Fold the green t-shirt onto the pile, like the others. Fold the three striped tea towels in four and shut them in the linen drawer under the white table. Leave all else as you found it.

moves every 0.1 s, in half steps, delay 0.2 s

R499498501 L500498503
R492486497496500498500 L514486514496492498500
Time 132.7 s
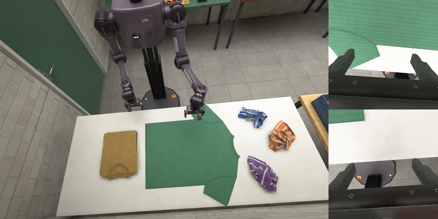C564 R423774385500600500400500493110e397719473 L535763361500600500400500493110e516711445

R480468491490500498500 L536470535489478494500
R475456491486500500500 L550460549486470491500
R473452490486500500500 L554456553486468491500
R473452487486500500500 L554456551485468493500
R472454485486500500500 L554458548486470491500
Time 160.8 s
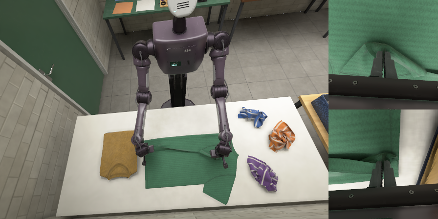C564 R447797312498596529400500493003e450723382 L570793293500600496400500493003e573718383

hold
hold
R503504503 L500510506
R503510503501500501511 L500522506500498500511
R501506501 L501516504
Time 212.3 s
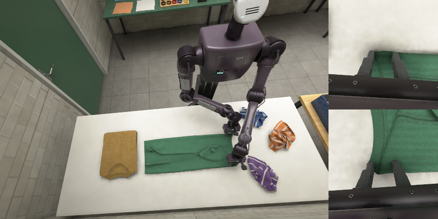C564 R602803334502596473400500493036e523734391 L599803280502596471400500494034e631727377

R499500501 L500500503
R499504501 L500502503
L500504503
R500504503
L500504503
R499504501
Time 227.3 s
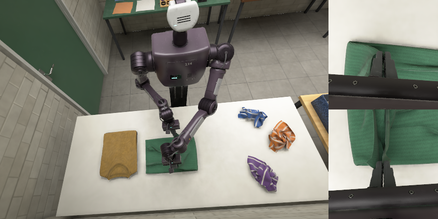C564 R498766327519594470402518493002e443731420 L498767273518594470402517493004e551709353

hold
hold
hold
hold
hold
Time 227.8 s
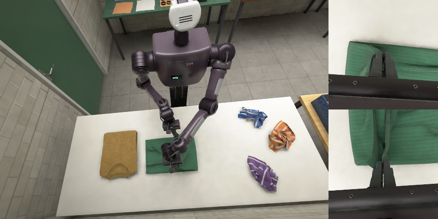C564 R499766327519594470402517493002e444731421 L499767273518594470402516493004e550709353

hold
hold
R503498503
R506498503 L506498503 B500498500
R508498503 L508498503 B500497500
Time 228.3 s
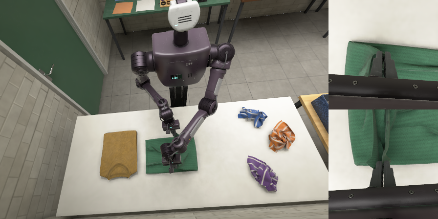C564 R499766327519594470402518494002e444731420 L498767273518594470402517493004e550709353

R508500503 L510498504 B500496500
R513500505 L511498503 B500494500
R517498503 L517498503 B500492500
R518498502 L520500503 B500491500
R520498503 L520500503 B500491500
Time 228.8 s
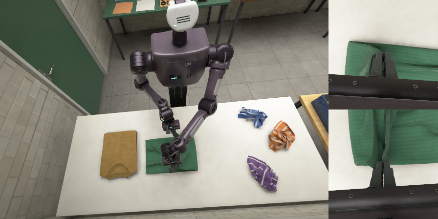C564 R499766328519594470402518494002e440732418 L498767273518594470402516493004e550710353

R524498505 L523498503 B500490500
R527498505 L527496505 B500488500
R527500505 L527498505 B500487500
R527498505 L527500505 B500486500
R530498505 L530498505 B500485500
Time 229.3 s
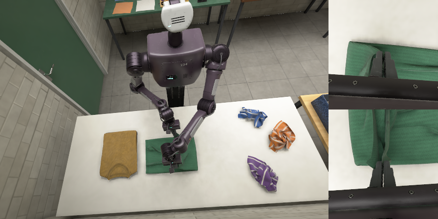C564 R499766327519594470402517494002e432732411 L499767273518594470402516493004e549713354

R532498505 L531498503 B500485500
R532498505 L532498505 B500485500
R532498505 L532498505 B500484500
R535498505 L535500505 B500484500
R535498505 L532498505 B500484500
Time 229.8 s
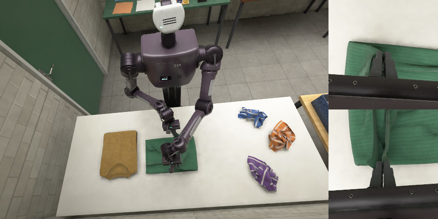C564 R499766327519594470402517494002e423733402 L498767273518594470402516493004e546716356

R532498505 L534498504 B500484500
R532498505 L532498505 B500484500
R532498505 L532498505 B500484500
R532498505 L531498503 B500484500
R530498505 L530498505 B500485500
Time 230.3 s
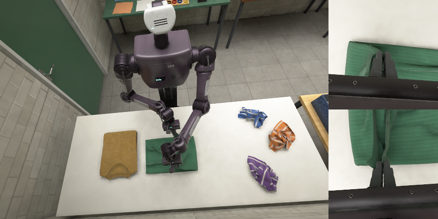C564 R499766327518594470402517494002e417734394 L499767273518594470402516493004e542719359

R528498503 L530498505 B500486500
R530498505 L527500505 B500487500
R528500506 L525498503 B500487500
R524498505 L525498503 B500488500
R520498503 L521498505 B500489500
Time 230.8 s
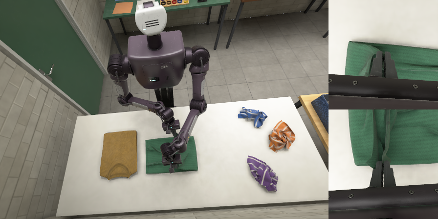C564 R499766327519594470402517494002e413734387 L498767273518594470402516493004e538721361

R520498503 L518498505 B500490500
R517500503 L517498503 B500491500
R514498503 L514498503 B500493500
R511498503 L513498502 B500495500
R510498504 L511498503 B500496500
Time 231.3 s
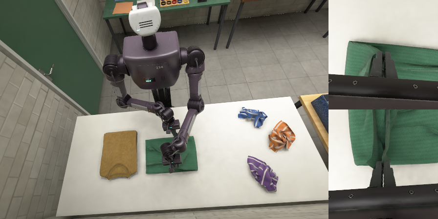C564 R499766327518594470402517494002e411734383 L498767273518594470402516493004e534723363

R508498503 B500497500
L503498503
hold
hold
hold
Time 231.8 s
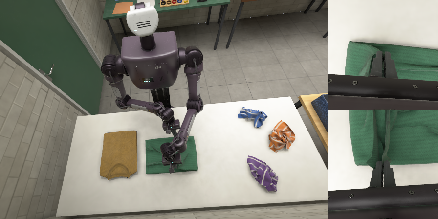C564 R499766327519594470402517494002e411734382 L499767273518594470402516493004e533723364

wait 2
L500498503
R503498503 L503498503 B500499500
R507498502 L507498502 B500497500
R511498503 L510498502 B500494500
R513500505 L513498505 B500492500
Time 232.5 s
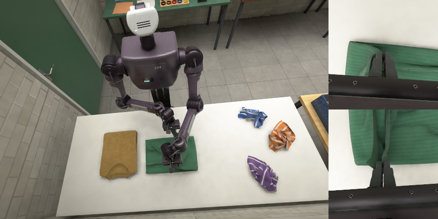C564 R499766327519594470402517494002e411734382 L499767273518594470402516493004e533723364

R515498505 L515498505 B500490500
R520498503 L520498503 B500489500
R523498503 L524498502 B500488500
R527498505 L527498505 B500487500
R530498505 L527498505 B500485500
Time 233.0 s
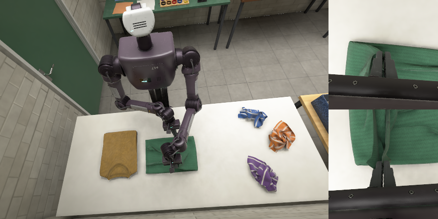C564 R500766328518594470402517494002e409733379 L499767273518594470402516493004e530724365

R528498503 L528498503 B500485500
R527498505 L528498503 B500485500
R527498505 L528498506 B500485500
R528498503 L528498503 B500485500
R527498505 L525498503 B500486500
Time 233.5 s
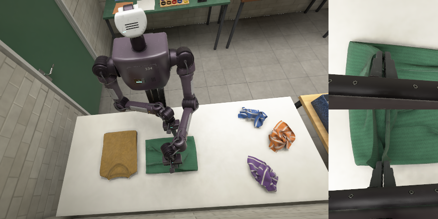C564 R500766328518594470402517494002e408733376 L499767273518594470402516493004e525725367

R524498505 L524498505 B500487500
R521498505 L521498505 B500489500
R517498503 L518496502 B500491500
R514498503 L514498503 B500492500
R511498503 L510498504 B500494500
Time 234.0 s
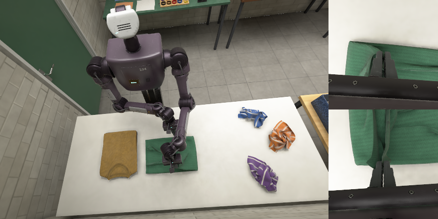C564 R499766328518594470402517494002e407731374 L499767273518594470402516493004e520726369

L506498503 B500496500
R501498501
hold
hold
hold
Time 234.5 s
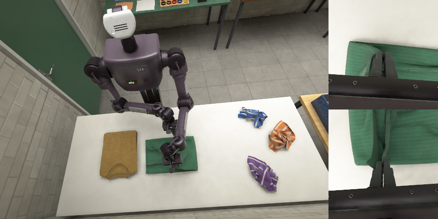C564 R499766327519594470402517494002e406731373 L499767273518594470402516493004e518726369

hold
hold
R476508501500500494500 L479506501495502491500
R453520500500502489500 L460518499489504486500
R443526499500502486500 L456524500490504484500
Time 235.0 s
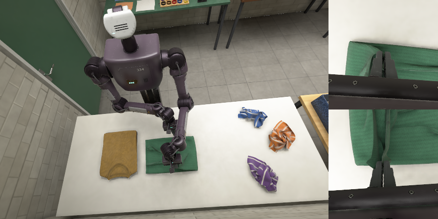C564 R499766327519593470402518493002e406731373 L498767273518594470402517493004e518726369

R443524499500500486500 L456522500495502486500
R446526499500500486500 L458524499496502487500
R448528497500500486500 L458526499496502487500
R448530497500500486500 L458528499496502487500
R446532499500500486500 L458528499496502487500
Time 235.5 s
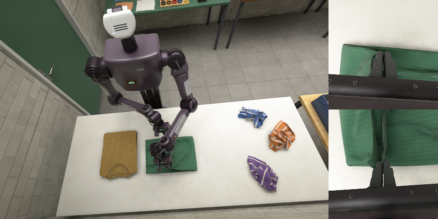C564 R486773327530591471405529494002e394735390 L488773273529588464405529494004e523721363

R448532500499500487500 L458530499497502486500
R446534499499502487500 L458532499497502486500
R448538497500502486500 L458534499496502487500
R446542499502500487500 L458536499496502487500
R448542500502500487500 L459538501496502487500
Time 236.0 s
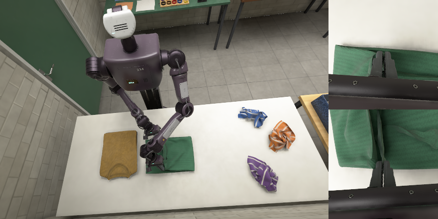C564 R471782326541586471409542494002e394733414 L476783272540583461409542495004e516717354

R448542500500500486500e524492513 L458540499496502487500
R449542499500500486500e494504494 L458542499497502486500
R452540499502500487500e482508484 L459538501496504487500
R469524499 L476520501
R491506503500500497500
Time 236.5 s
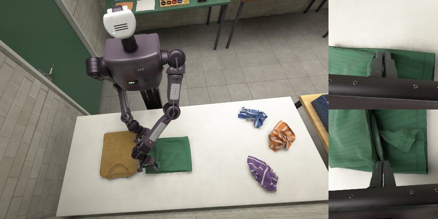C564 R455795325553580472416554495002e400730423 L464795271551575457416554495004e496712349

L506498503500500500500
hold
R501500501
hold
hold
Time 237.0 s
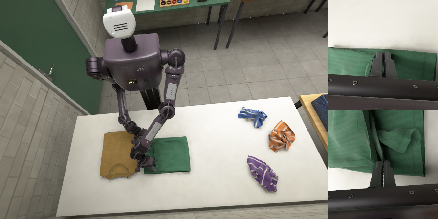C564 R453797325555579472417556495002e399730421 L462797271552573456417556495004e488711349

R499498501
R499498499 L501500501
hold
hold
R500500503
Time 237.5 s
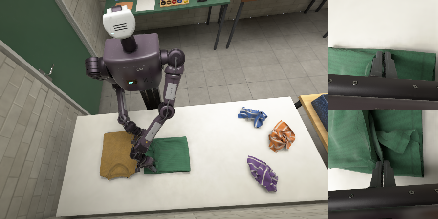C564 R452797324555579472417556495002e398730421 L462797271552573456417556495004e488710349

hold
R497502503 L500498503
R493506501 L497500503
R493506501 L497500503
R496502501
L501498501
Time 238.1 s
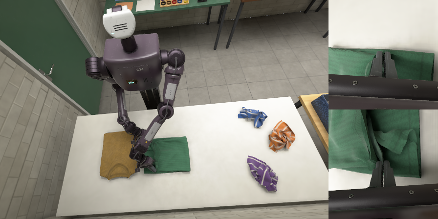C564 R451798324555579472417556496002e398730421 L461798271552573456417556495004e487710350

hold
hold
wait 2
R503498503 L503498503
hold
hold
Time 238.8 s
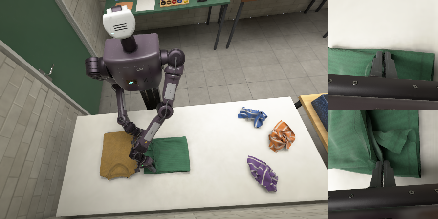C564 R451798324555579472417556495002e398731421 L461798270552573456417556495004e486710350

L503498503
hold
R501500501500500500514 L503498503500500500513
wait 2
R500498503
hold
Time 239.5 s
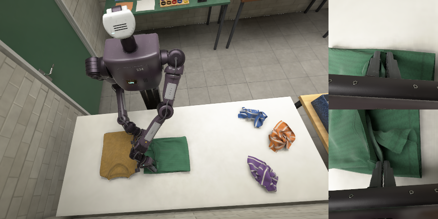C564 R451798324555579472417556495002e398731421 L461798270552573456417556495017e486710350

hold
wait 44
R499496501 L498494504
R482480504 L487478510500500503500
R467462506500500503507 L479462512500500508507
R476452509498500516500 L486450511502500517500
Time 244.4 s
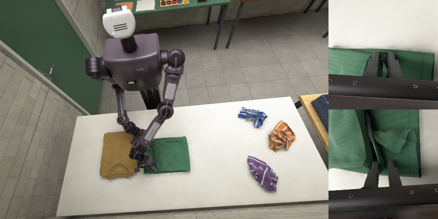C564 R450797325555579472417556495016e398730421 L460797271552573456417556495017e486710350

R493446513498498527514 L500444508504498524514
R501442516499498531500 L508442506502496526500
R507444516498500530509 L514446506502498526503
R524460513498500524500 L537460512501498524500
R541476514500500520503 L565476518501498518503
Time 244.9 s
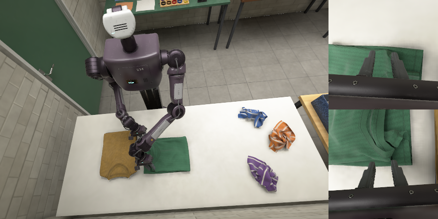C564 R446785327541587472409541494030e392729425 L458784273539582458409541495031e503715351

R549482514498500518500 L579484521502500517500
R549482514500500517500 L580484520502500517500e564522552
R548482515500500517500 L579484521501500516500e553518552
R549480517498500516505 L577482523500498517505
R549482517498500516500 L579482524501498516500
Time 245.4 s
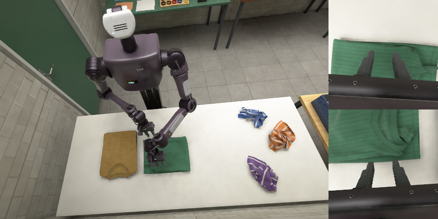C564 R456777330523593471403522494035e373732402 L474777277523588459403523495035e522722364

R545482515500498514500 L570484521501500516500
R528488509500498508500 L544490514
R510494504500500503500
hold
R496498501
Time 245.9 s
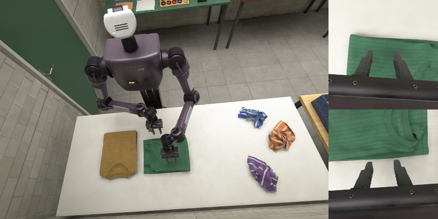C564 R468773333510595469401508494040e377732379 L494772282510591460401509495040e529727380

hold
hold
hold
L496500501
L496500501
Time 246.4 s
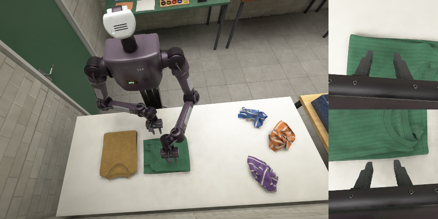C564 R467773333510595469401508494040e377732379 L493773282511591460401509495040e529727380

hold
hold
hold
B500503500
B500512500
B500525500
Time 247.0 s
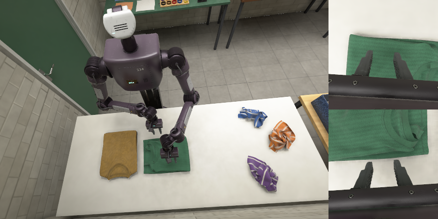C564 R467773333510595469401508494040e377732379 L493773282511591460401509495040e529727379

B500537500
B500546500
B500551500
B500552500
B500548500
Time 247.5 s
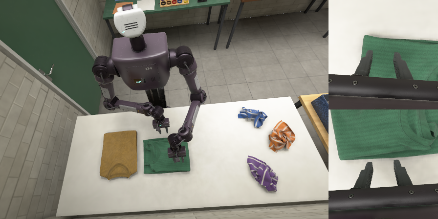C564 R482773334510595469401509494040e393732380 L508773283511591460401510495040e545727381

B500542500
B500533501
B500522500
B500509500
hold
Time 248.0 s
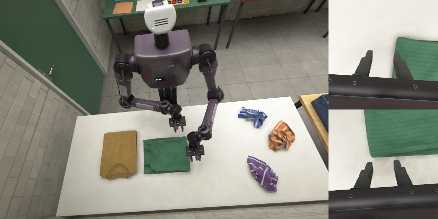C564 R508773336509595469400508494040e418732382 L534773285510591460401509495040e569727382

hold
hold
hold
hold
hold
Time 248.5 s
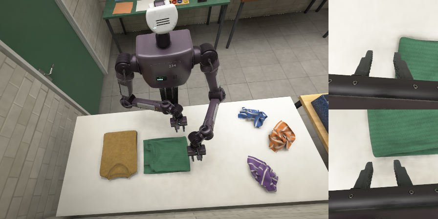C564 R509773336510595469401509494040e420732382 L535773285511591460401510495040e572727382

hold
hold
R500522489503500503500 L472520488506500503500
R506544477503500506503 L448542475511500506503
R509552472504500507500 L440550466514498509500
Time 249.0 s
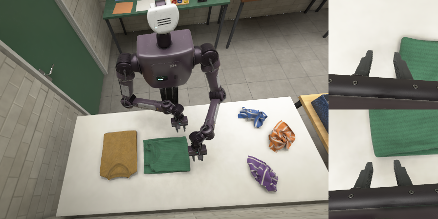C564 R510773336510595469401508494040e420732382 L536773285511591460401509495040e572727382

R508550470504500507504 L441550468513498510504
R508550473504500507500 L438548470511500509500
R506548477503500506500 L444546476510500507500
R505540487 L466540485507500504500
R500534497 L489534497
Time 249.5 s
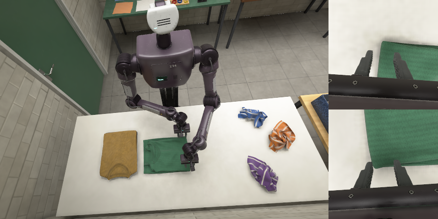C564 R513787328503596473400501494040e429733382 L520787276504596471400502494040e559725369

R500532503500500500500 L500530503
R500532503 L501530504499500501500
R499532501 L500532503
R499530501 L499530501
R499518501 L499516501
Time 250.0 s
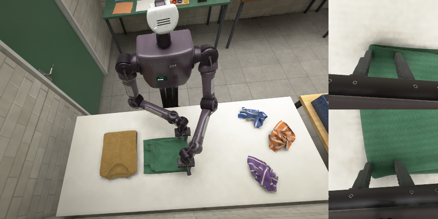C564 R513797326501597474400500494044e433734382 L516797274502597474400500494044e555722364

L500504503
L500500503
hold
hold
hold
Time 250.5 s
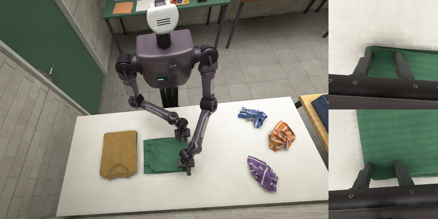C564 R513801326502597474400500494044e433734382 L516801274502597474400500494044e554722364

R499500501
hold
R499500501
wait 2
R499502501
L500502503
R499502501
R499502501 L500502503
R499504501
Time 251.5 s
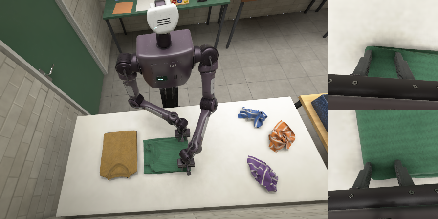C564 R513802326502597474400500494044e433734382 L516802274502597474400500494044e554722364

L499502501
hold
R499504501 L500502503
L500504503
hold
hold
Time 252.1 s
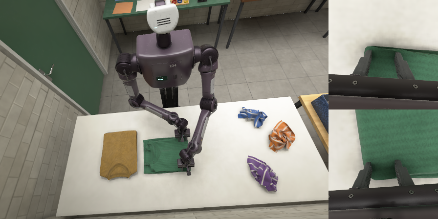C564 R513802326502597474400500494044e434734383 L516802274502597474400500494044e554722363

L500504503
R499504501500500500492 L500504503500500500492
hold
L500504503
hold
R499506501500500500497
L500506503501500499497
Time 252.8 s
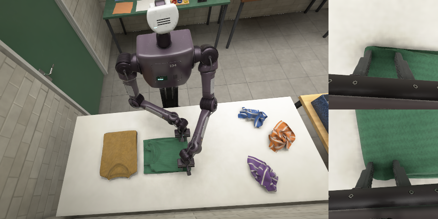C564 R513802326502597474400500494037e434734383 L516802274501596474400500494042e554722363

R499504501
hold
R499504501500500500492 L503504503500500500492
hold
hold
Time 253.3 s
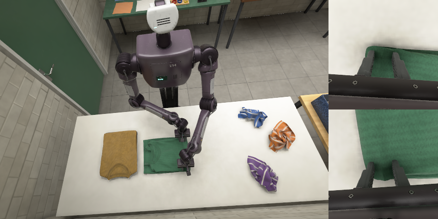C564 R513802326502597474400500494028e434734383 L516802274502597474400500494028e554722363

hold
R499504501500500500492 L500506503500500500492
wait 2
R499506501
R499506501500500500492 L501506501501500499492
hold
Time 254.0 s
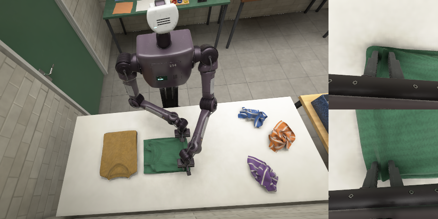C564 R513802326502597474400500495020e434734383 L516802274501597474400500494019e554722363

R499504501 L500504503
hold
R500500500 L500500500
hold
hold
hold
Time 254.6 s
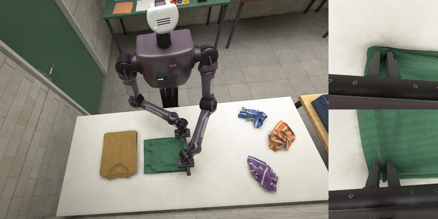C564 R513802326502597474400500495013e434734382 L516802274502597475400501494012e554722363

hold
R499502501500500500495 L501500501500500500495
hold
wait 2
R500502503500500500497 L500502503500500500497
hold
